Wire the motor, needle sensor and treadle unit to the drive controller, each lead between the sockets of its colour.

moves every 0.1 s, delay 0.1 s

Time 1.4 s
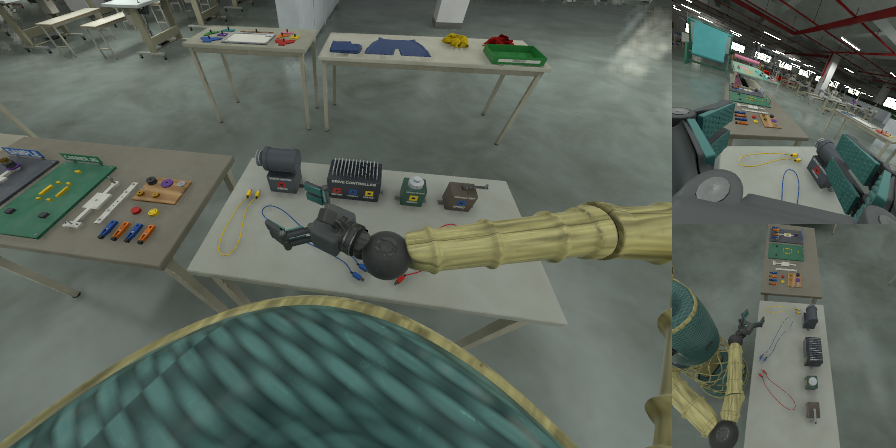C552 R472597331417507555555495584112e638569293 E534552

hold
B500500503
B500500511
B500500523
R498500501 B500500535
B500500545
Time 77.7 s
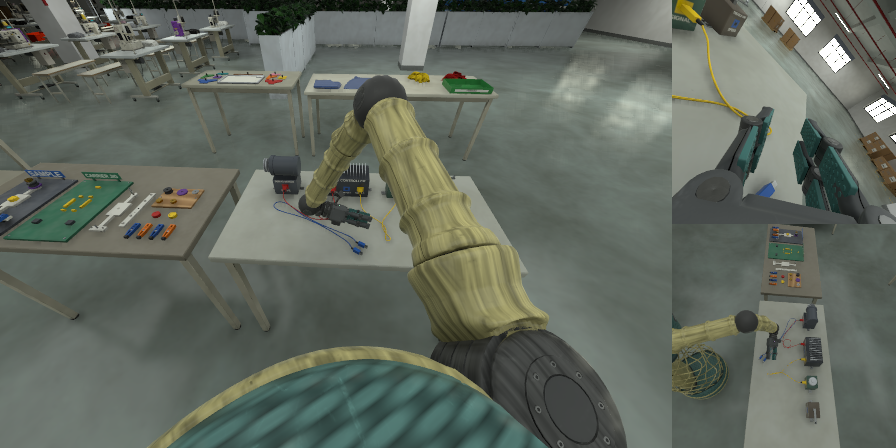C545 R525667415595530489504456411037e521547382 E470545

R488503484511516501500e492499498
R490504485510516500500e487500497
R490504486510516500500e484498496
R489504486511516499500
R490504487511516499500e490499497
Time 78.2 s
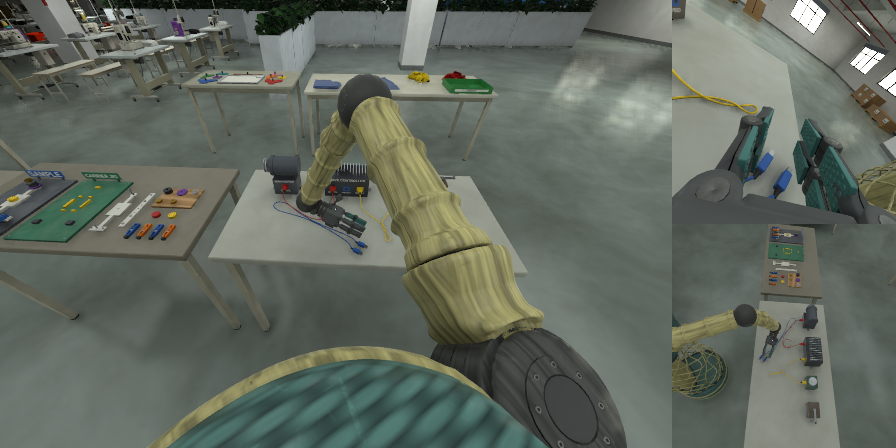C545 R519669406588535468477474406037e513546380 E470545

R492505488510515499500e486499496
R492505489510515498500e491499497
R492506489510516497500
R493506490510516497500
R495506492508513498500e499501500
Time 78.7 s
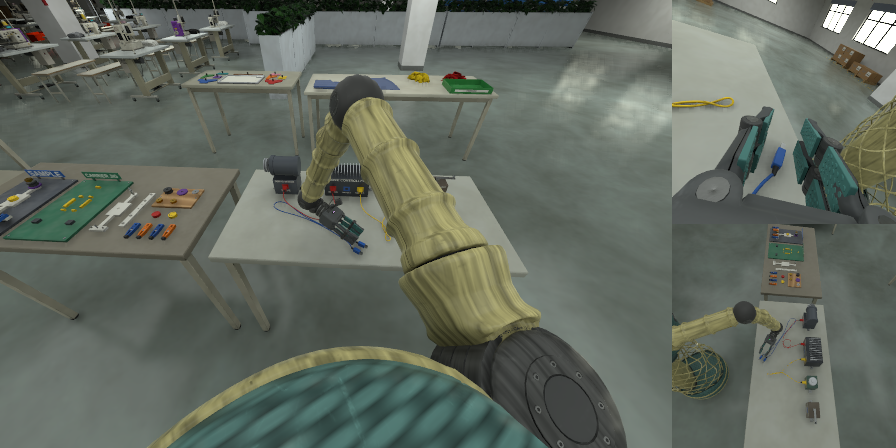C545 R514672400578540451449493414037e509546379 E470545

R496506494505509499500e488501497
R496504496503505499500e487500496
Re494500498
hold
hold
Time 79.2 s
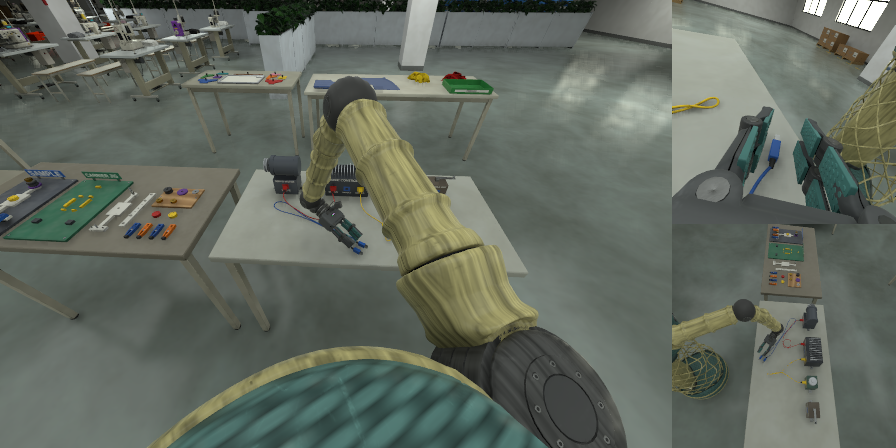C545 R513674398572542445439501420037e505547378 E470545

hold
hold
R503509497500499500491
R506518496
R505521497
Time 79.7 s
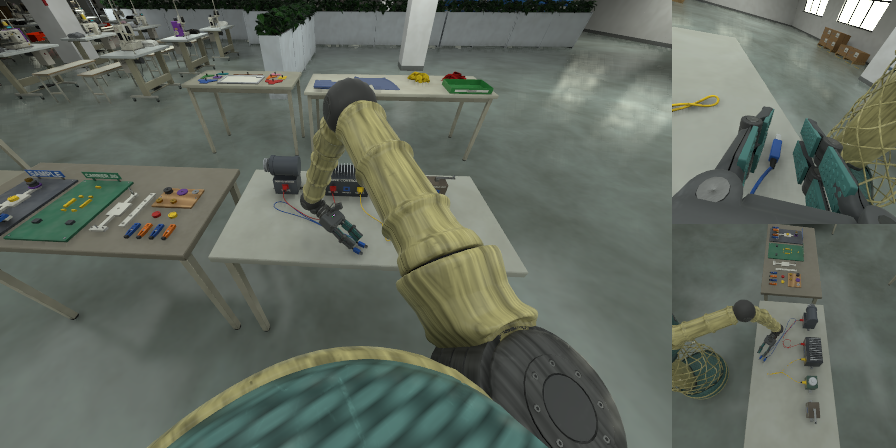C545 R514677398573542446440500420033e505548379 E470545

R501518500
R500512499
R499506499
R500503499
hold
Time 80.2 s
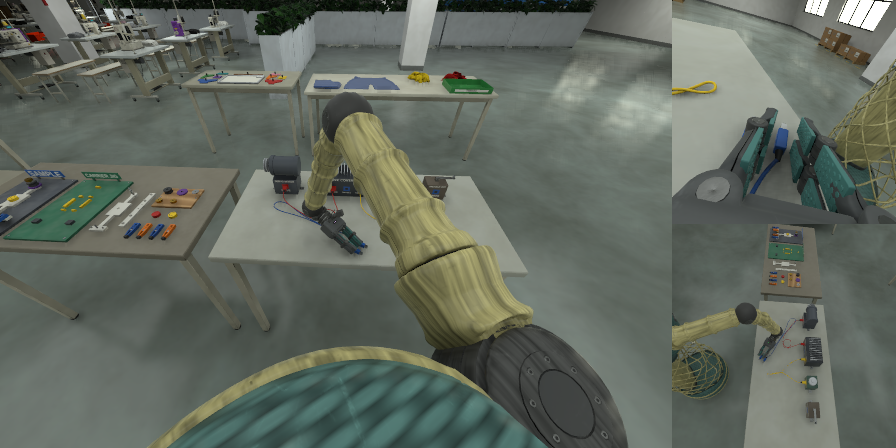C545 R514684397573542446440500420028e504554380 E470545

hold
R499499500500500500472
hold
hold
hold
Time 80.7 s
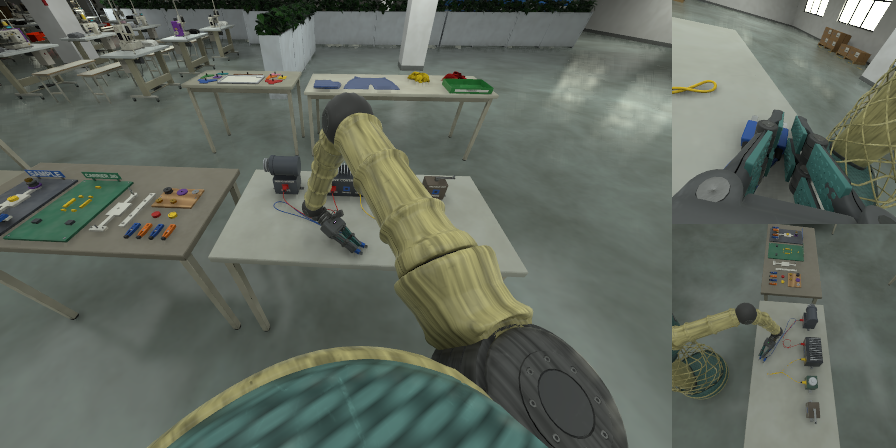C545 R514684397573542446440500420013e504555379 E470545

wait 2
R500491502498497501500
R500483505495492502500
R499482507493488502500
R499485507491486502500
R499487509490484502500
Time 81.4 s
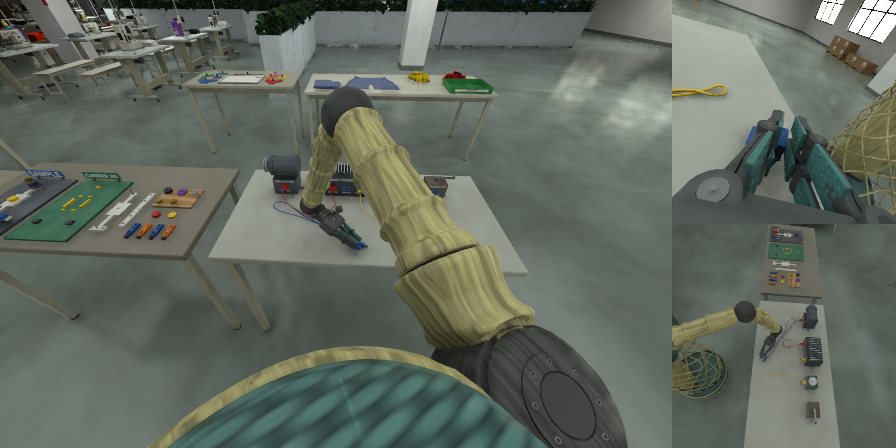C545 R514678400578540452451492413013e502550378 E470545

R499488511489484502500
R499489512489484502500
R498489513489484501500
R498490514489484500500
R498491515490484500500
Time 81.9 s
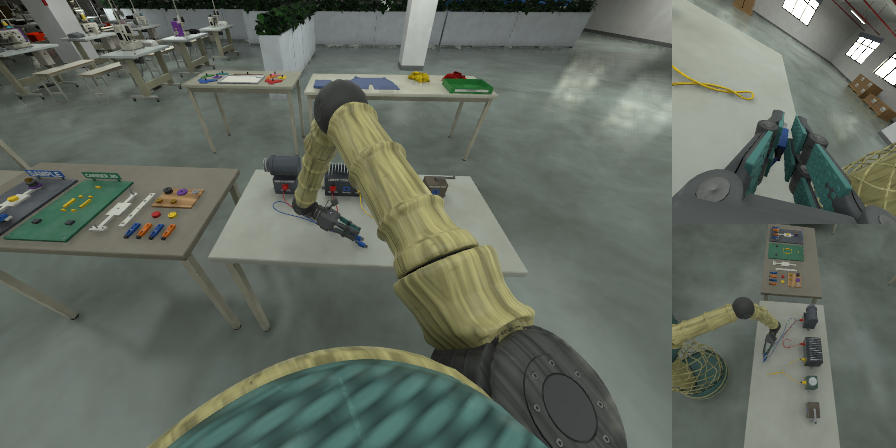C545 R514672405588536468477474406013e499548376 E470545

R498492516490484500500
R497492517489484500500
R497493518489484499500
R497494519489484498500
R498495519489484497500
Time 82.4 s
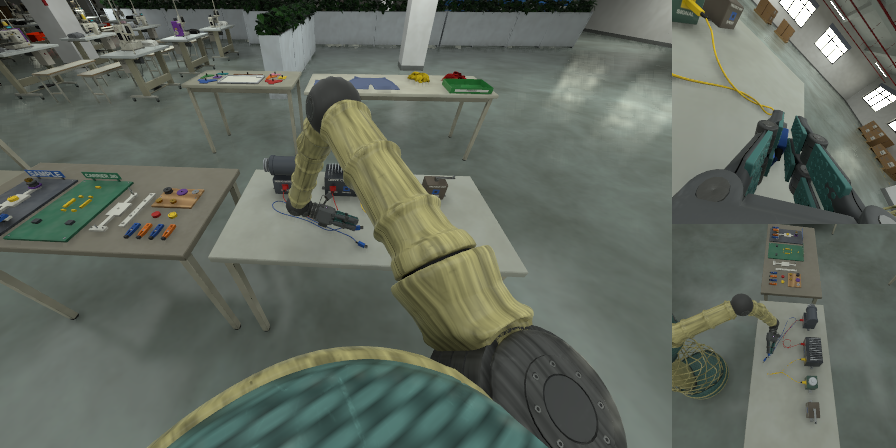C545 R513668416595530491507453412013e495546374 E470545

R498495520489484497500
R497496520489485497500
R497497521490485497500
R497498521490484496500
R497498521490484495500
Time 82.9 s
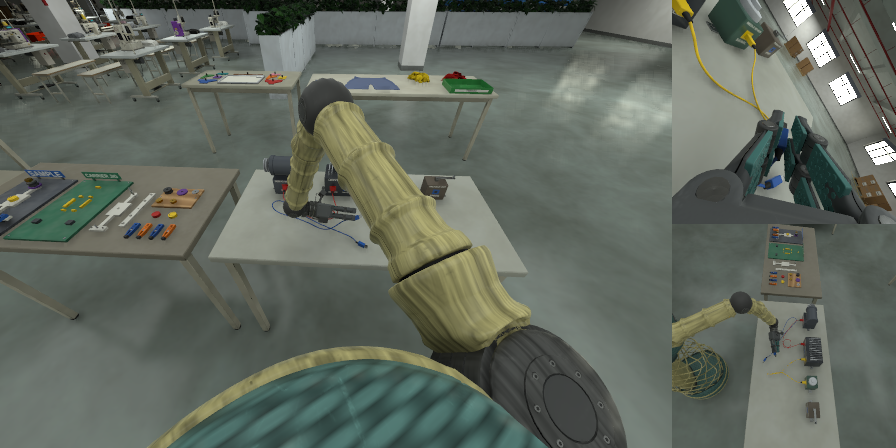C545 R511666426596525511525437426013e492547373 E470545

R497498521490485494500
R497499522490485494500
R497500522490484494500
R497501522490484494500
R497502521491485493500
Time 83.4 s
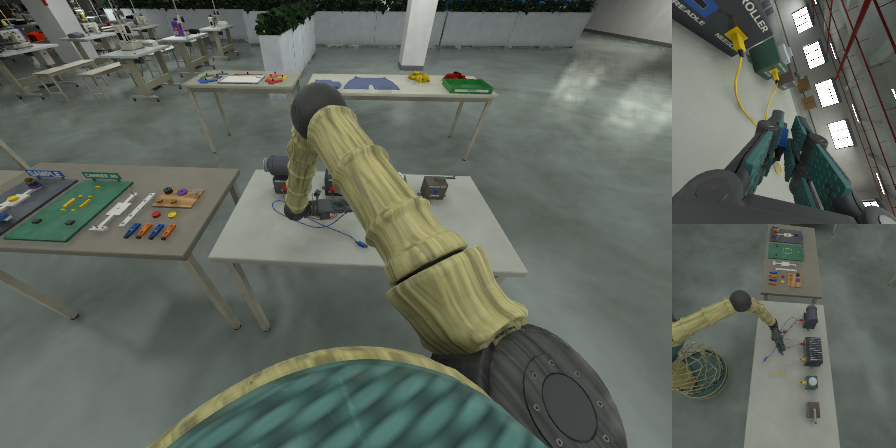C545 R510665439591519537536420452013e488548372 E470545

R497503521491485492500
R498503521491485492500
R498504520492485491500
R498505519492485491500
R498505518492485491500
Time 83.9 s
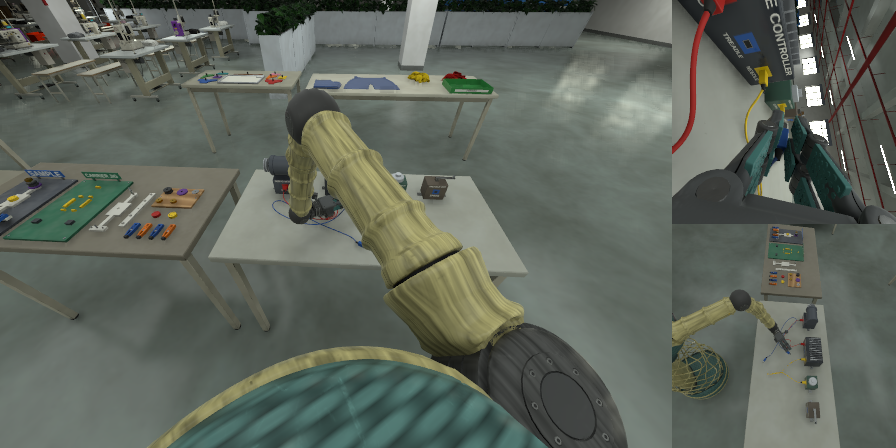C545 R508667451581513558532409475013e484552371 E470545

R497506518493485490500e489508496
R498507517494485489500
R498507515494485489500
R499508514494485489500
R499509513495485489500
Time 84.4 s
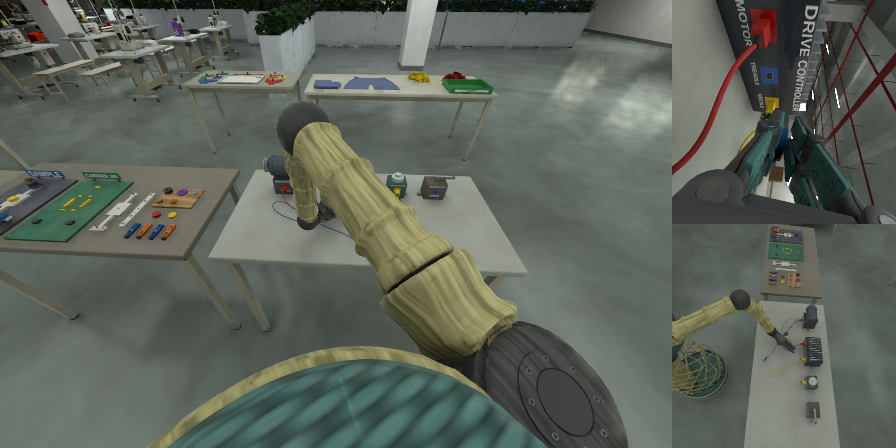C545 R507671460564507577517402495013e480557369 E470545

R499509512496486489500
R498509510497489491500
R499509507498492493500
R500506503499496496500
hold
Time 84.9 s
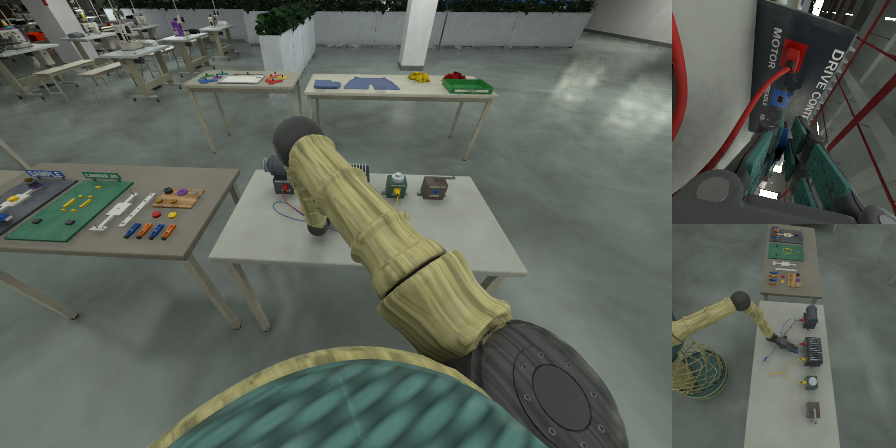C545 R506676465548503588501400502013e477563369 E470545

hold
hold
hold
R496503507
R492506514500500501500
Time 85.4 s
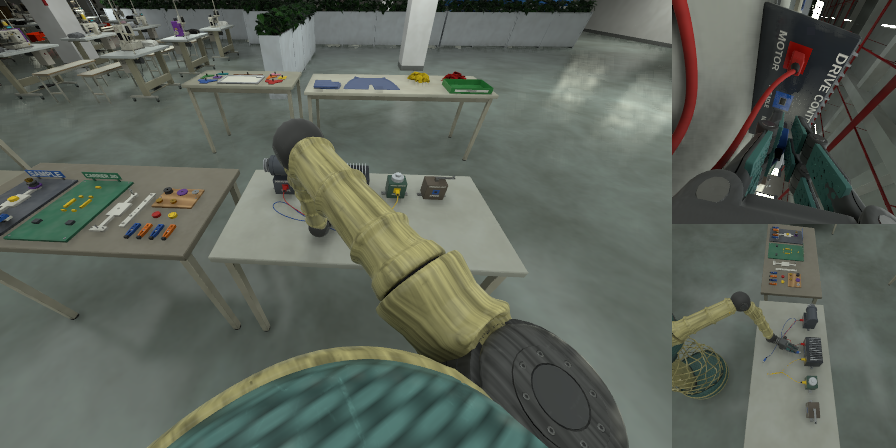C545 R506676466547502588500400503013e477564369 E470545

R493506516
R496504515
R498502512
R499500508
R499500506
